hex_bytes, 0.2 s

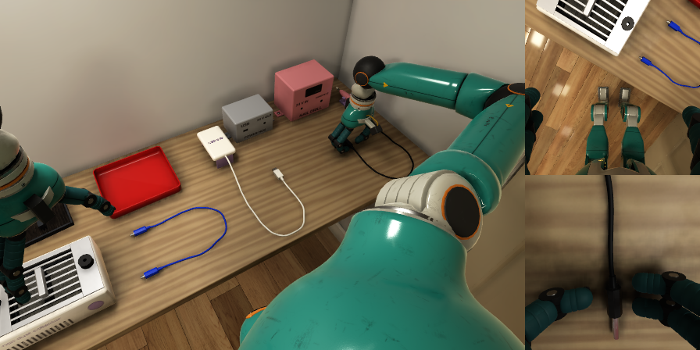R 243 718 705, 0 100 -1, -87 0 -49, 32, tips 0 -25 130, 12 24 130, -12 24 130. L -271 443 243, 0 100 0, 54 0 84, 126, tips 0 75 145, 12 -74 147, -12 -74 147. Base. Camera 1503, 0 77 64, 100 0 0

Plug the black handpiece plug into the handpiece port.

8017FF849800800800BF2800800800800800800800800800800800800800800800000800800800800800800800800800800800800
